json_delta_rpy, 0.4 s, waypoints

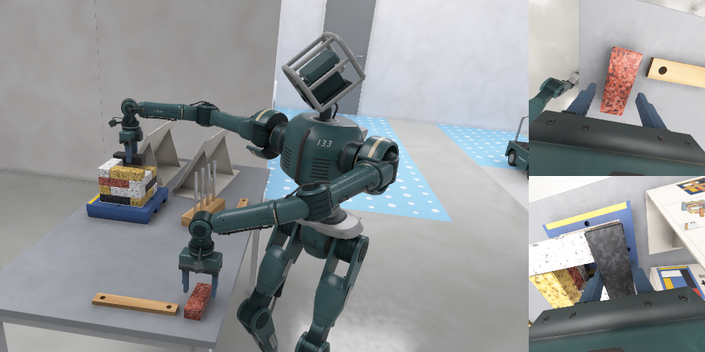R 274 -722 196, 0 1 -100, -86 -51 -1, 45. L 537 -43 48, 0 0 -100, 49 -87 0, 70. Base. Camera 1228 656 794, -75 -55 -37, -62 78 8

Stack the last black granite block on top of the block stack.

{"right": {"position": {"x": 2.2, "y": 1.4, "z": -13.7}, "rotation": {"roll": -0.1, "pitch": -0.1, "yaw": 0.0}, "grip": 0.57}, "left": {"position": {"x": -0.2, "y": 0.2, "z": -26.7}, "grip": 0.26}, "base": {"forward": -0.1, "left": 0.0, "turn_left": 0.0}}
